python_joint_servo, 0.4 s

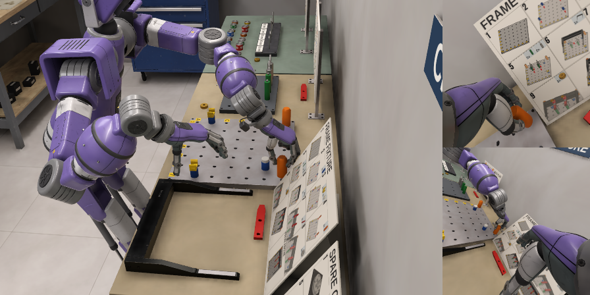R joints 20 59 36 114 90 -91 -20, 388 -383 243, 14 10 -98, 81 56 17, 96, tips 15 -12 123, 21 106 124, 4 106 125, -13 107 122. L joints 100 -5 -101 62 52 -67 80, 583 -129 70, 0 0 -100, -100 0 0, 24, tips 14 -26 124, 24 -64 126, 6 -66 126, -10 -43 56. Torso joints 495. Base. Camera 626 -1335 924, -15 82 -55, 99 15 -6
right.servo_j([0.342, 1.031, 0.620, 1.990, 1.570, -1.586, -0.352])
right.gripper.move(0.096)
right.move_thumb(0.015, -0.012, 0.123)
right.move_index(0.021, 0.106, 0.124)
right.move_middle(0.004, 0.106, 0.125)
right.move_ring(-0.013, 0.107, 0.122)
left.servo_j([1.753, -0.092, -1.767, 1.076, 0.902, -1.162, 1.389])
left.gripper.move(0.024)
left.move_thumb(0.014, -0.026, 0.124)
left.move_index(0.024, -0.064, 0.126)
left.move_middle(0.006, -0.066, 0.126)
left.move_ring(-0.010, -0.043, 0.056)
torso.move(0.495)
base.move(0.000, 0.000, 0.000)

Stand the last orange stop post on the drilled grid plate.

left.servo_j([1.683, -0.097, -1.704, 1.044, 0.821, -1.173, 1.355])
left.gripper.move(0.009)
left.move_thumb(0.016, -0.041, 0.121)
left.move_index(0.022, -0.055, 0.123)
left.move_middle(0.006, -0.060, 0.124)
